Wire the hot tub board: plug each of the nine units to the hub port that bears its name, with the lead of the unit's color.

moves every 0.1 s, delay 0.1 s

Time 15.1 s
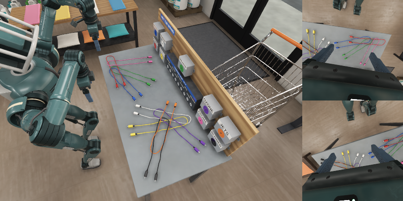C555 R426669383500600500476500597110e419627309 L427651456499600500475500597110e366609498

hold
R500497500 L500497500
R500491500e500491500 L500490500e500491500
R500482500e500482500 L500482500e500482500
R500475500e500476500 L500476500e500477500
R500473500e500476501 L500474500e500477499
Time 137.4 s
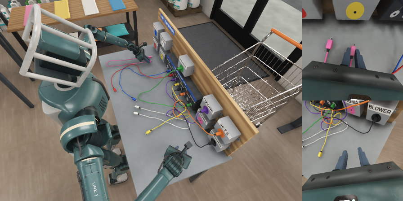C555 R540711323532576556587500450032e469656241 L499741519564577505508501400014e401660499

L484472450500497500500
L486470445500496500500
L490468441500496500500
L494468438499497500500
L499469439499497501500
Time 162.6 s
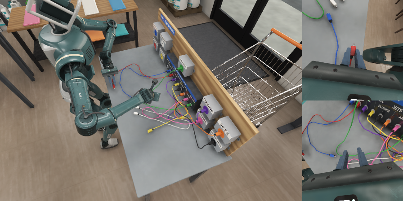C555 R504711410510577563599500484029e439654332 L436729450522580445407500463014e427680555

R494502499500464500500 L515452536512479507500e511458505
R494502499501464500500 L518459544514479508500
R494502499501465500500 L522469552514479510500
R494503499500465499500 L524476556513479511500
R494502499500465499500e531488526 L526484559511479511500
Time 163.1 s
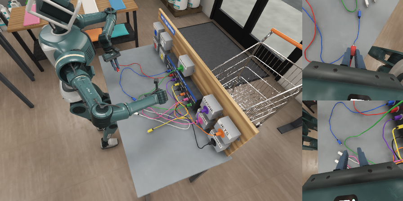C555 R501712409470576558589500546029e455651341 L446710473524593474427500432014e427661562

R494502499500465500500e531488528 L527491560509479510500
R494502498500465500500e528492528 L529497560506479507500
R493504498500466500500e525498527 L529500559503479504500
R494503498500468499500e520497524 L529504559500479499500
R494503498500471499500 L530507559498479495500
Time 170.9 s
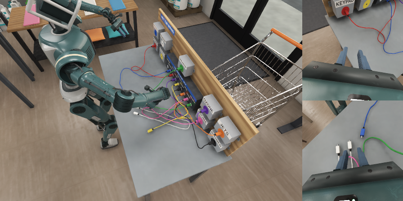C555 R486737409438576519529500596029e472655359 L451711566560577478465500406032e345653585

R479510500500504499500
R485510501500503500500
R492513501 L500500500
R497515500500501500500
R500514500
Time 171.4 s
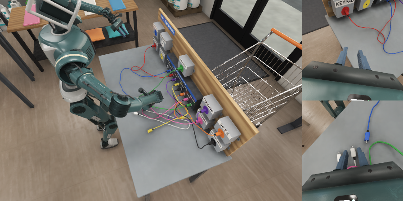C555 R478743409440577522534500594029e468657354 L451711566560577478465500406032e345653585

R500511500500500500471
R500506500500500500500
R500502500
hold
hold
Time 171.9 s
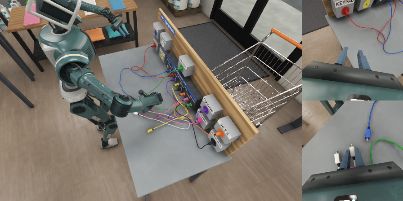C555 R478746409440577522534500594014e469658355 L451711566560577478465500406032e345653585

hold
R501499500
R500494500500502500500
R500486501500505500500
R501473502500511500500
R502461505500518500500
R503452511500526500500
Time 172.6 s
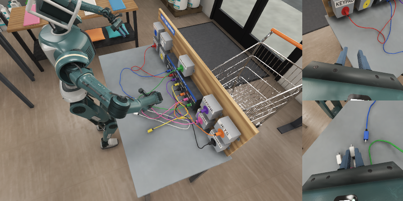C555 R478740410442577527541500591014e466656351 L451711566560577478465500406032e345653585

R504450519500530501500
R507453527500532501500
R510459535501533501500 L500500499500500500497
R513467542501534500500 L500500493500501500497
R515475547500534500500 L501501485500502501500
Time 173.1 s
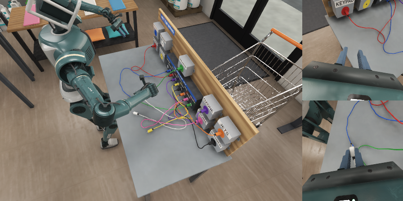C555 R482717421463577552582500558014e453652340 L451711566560577478465500406030e345653585

R518483550500534500500 L503501470501504502500
R520491551500533500500 L505502456501506504500
R520497548501531500500e524487521 L505502448502507505500
R519501543501528500500 L505502448503507506500e535508508
R518503540500526500500e528486530 L505501449503507507500
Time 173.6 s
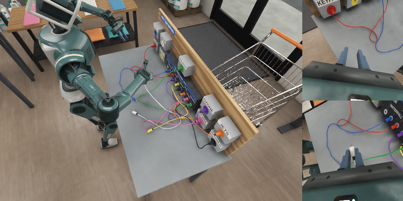C555 R492709448501577564600500498014e462646348 L452712546553581475457500410029e356657588

R518506538500525500500e528496532 L505501452503506507500
R518509536500524500500e527506534 L504502453503506507500
R521512537500526500500 L504501449504507506500
R525515540500529500500 L505502444504508506500
R528518542501532500500 L506502439503508504500
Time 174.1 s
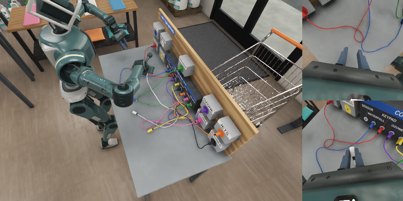C555 R501713467528577557590500455014e477648368 L455712520541588475446500416029e384661587

R530521541501533499500 L506502437501508502500e565507480
R532524539500533499500 L505502435499509499500
R534528536500534500500 L506502433497509497500
R533530530500530500500 L506503433495509495500
R530528523500523500500 L506502434493509493500
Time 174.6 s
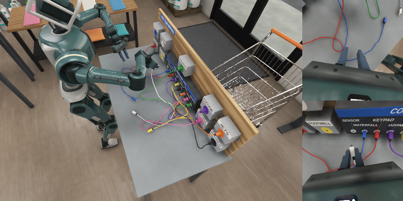C555 R516723486553577536556500417014e485658395 L457713490536588470436500424029e409666576

R525523515500516500500 L505502434492509492500e536519463
R517516508 L505502433492509493500e534517460
R510509503499503500500 L506501437493508494500e531514457
L505501442495508496500
L504501455497506497500
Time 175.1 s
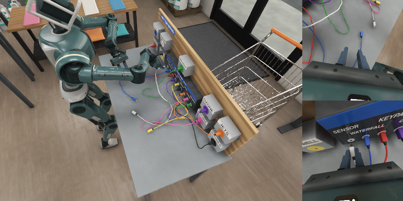C555 R527733494560577522534500406014e484666411 L461714453540579453424500435029e431676552

L503501470498504498500
L502501485
L501500495
hold
hold
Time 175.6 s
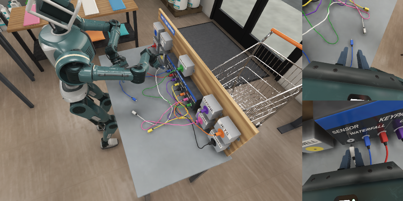C555 R527733494560577522534500406014e484666411 L461714442539577449421500439029e435678545

hold
hold
hold
L501500501
hold
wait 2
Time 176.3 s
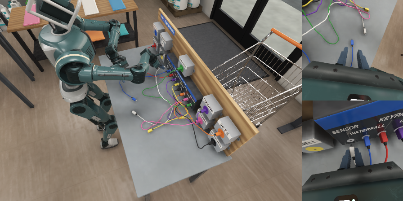C555 R527733494560577522534500406014e484666411 L462714442539577449421500439029e435678545

R503500501
R506501502500500499500
R507501503
R506501502
R506500502
R506500503
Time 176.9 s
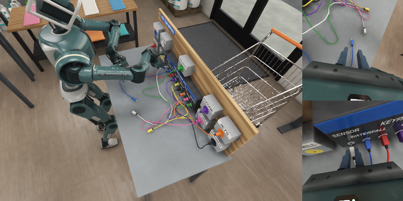C555 R530733495561576522534499406014e484667413 L462714442539577449421500439029e435678545

R506500503e500497505
R508501503
R510501504
R510502504
L501500500
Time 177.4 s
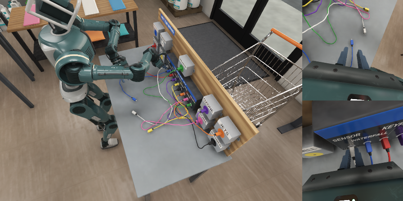C555 R532733495561577521533499406014e484666415 L461714442539577449421500439029e435678545

hold
hold
hold
R503501502 L502506500
R500500501501500500512 L503513498
R500500500 L505524495
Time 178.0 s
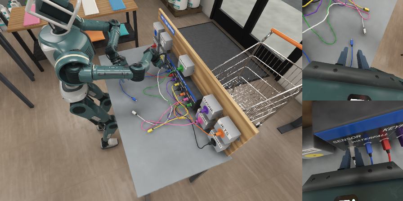C555 R533733496561577521534499406014e484666415 L462716442539577449421500439029e434679544

R500500500 L506534493
L506539491
L506538491e496517490
L505527493
R499499499500500499506 L504515497
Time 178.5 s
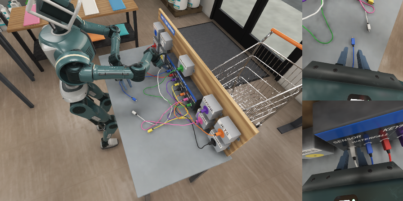C555 R533733496561577522534500406026e484666415 L465733438539577449421500439029e433688540

R496495498 L501507499
R491490495500499500500
R483480487499496502500
R475473477499493503500
R472469464498490505500 L500499499
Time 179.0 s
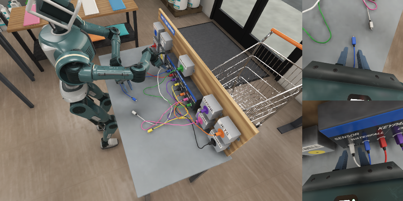C555 R527727492559577523537500407032e485661406 L465736437539577449421500439029e432689539

R473472454496488507500e499472445
R477475445494486509500
R481480440494485510500
R486484436494484509500
R490487435495485507500
